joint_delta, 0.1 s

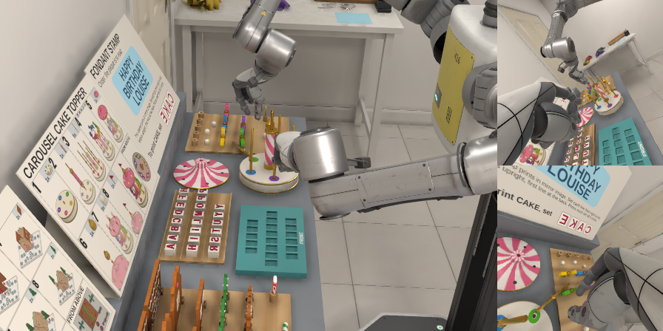R joints 112 38 -111 96 -92 85 -65, 578 -120 1068, -17 -13 -98, 72 -69 -3, 9, tips 16 33 134, 16 68 135, 7 47 81, -11 44 71. L joints 89 101 -111 115 -12 42 82, 490 302 1137, 9 -33 -94, -25 91 -34, 0, tips 27 -85 102, 31 -119 131, 5 -44 70, -10 -41 63. Torso joints 787. Base. Camera 559 1314 1768, 1 -86 -51, -100 -3 3

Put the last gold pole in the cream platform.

R449456488351622600562501t501501499i500500500m500500500r500500501 L500500500501500499500500t500500500m500500499r500500500
